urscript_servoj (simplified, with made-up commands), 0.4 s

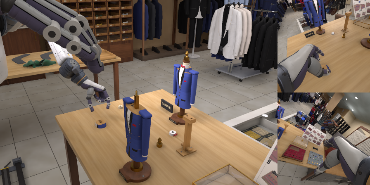R joints 110 99 -77 114 103 -64 -2, 448 -431 1367, 32 11 -94, 89 32 34, 96, tips 15 -12 123, 21 106 124, 4 106 125, -13 107 122, -28 104 102. L joints 39 86 -92 126 -13 -32 132, 386 312 953, 16 -43 -89, -94 -33 -1, 36, tips 15 -12 124, 15 -82 125, 6 -43 74, -10 -40 66, -22 -39 59. Torso joints 855. Camera 551 -670 1458, 1 92 -40, 100 -1 0
right: servoj([1.9268, 1.7360, -1.3509, 1.9922, 1.8057, -1.1253, -0.0370])
right: rq_move(0)
right: set_thumb([0.015, -0.012, 0.123])
right: set_index([0.021, 0.106, 0.124])
right: set_middle([0.004, 0.106, 0.125])
right: set_ring([-0.013, 0.107, 0.122])
right: set_little([-0.028, 0.104, 0.102])
left: servoj([0.6875, 1.5093, -1.6027, 2.2066, -0.2251, -0.5655, 2.3044])
left: rq_move(159)
left: set_thumb([0.015, -0.012, 0.124])
left: set_index([0.015, -0.082, 0.125])
left: set_middle([0.006, -0.043, 0.074])
left: set_ring([-0.010, -0.040, 0.066])
left: set_little([-0.022, -0.039, 0.059])
set_torso([0.855])

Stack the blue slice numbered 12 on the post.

right: servoj([1.9260, 1.7397, -1.3523, 1.9951, 1.8059, -1.1229, -0.0384])
left: servoj([0.5007, 1.4335, -1.5040, 2.1170, -0.3183, -0.6640, 2.4241])
left: set_ring([-0.010, -0.040, 0.065])
left: set_little([-0.021, -0.039, 0.059])
set_torso([0.856])
